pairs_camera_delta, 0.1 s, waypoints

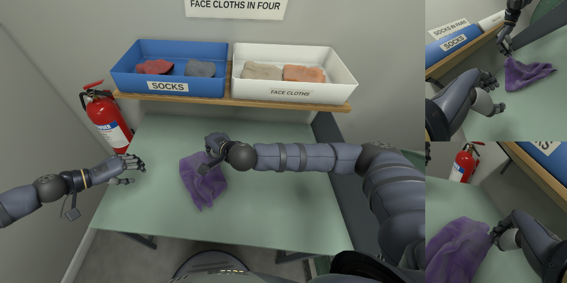R -6 43 651, -11 43 90, -45 -83 34, 0, tips 15 38 125, 21 52 126, 5 50 126, -13 47 122, -27 48 109. L -266 117 606, 40 31 86, -69 72 7, 41, tips 15 -19 125, 21 -75 125, 4 -75 125, -12 -75 122, -27 -77 109. Base. Head -6 52. Camera 1488, 0 -62 -78

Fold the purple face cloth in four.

R: position x=+2 y=-7 z=-39 rotation rx=+2.5 ry=-2.4 rz=-0.6 grip=+1 thumb thumb_x=+5 thumb_y=+39 thumb_z=-21 index index_x=-2 index_y=-23 index_z=-11 middle middle_x=+0 middle_y=-12 middle_z=-7 ring ring_x=+0 ring_y=+0 ring_z=+0 little little_x=+0 little_y=+0 little_z=+0 | L: position x=+0 y=+0 z=+0 grip=+1 thumb thumb_x=+0 thumb_y=+0 thumb_z=+0 index index_x=+0 index_y=+0 index_z=+0 middle middle_x=+0 middle_y=-1 middle_z=+0 little little_x=+0 little_y=+0 little_z=+0 | base forward=+0 left=+0 turn_left=+0.0 | head pan=-0.1 tilt=-0.1
